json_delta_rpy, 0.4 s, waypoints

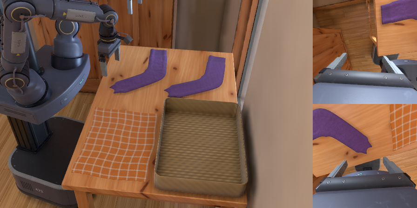R 377 4 920, 0 0 -100, 0 -100 0, 110. L 309 422 980, 0 0 -100, 0 -100 0, 110. Base. Camera 942 -1021 1742, -25 70 -67, 94 35 1

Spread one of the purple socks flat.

{"right": {"position": {"x": 0.3, "y": 0.7, "z": -0.1}, "rotation": {"roll": 0.1, "pitch": 0.0, "yaw": 0.0}}, "left": {"position": {"x": 0.3, "y": 0.7, "z": -0.5}, "rotation": {"roll": 0.1, "pitch": 0.0, "yaw": 0.0}}, "base": {"forward": 0.2, "left": 61.1, "turn_left": -1.5}}
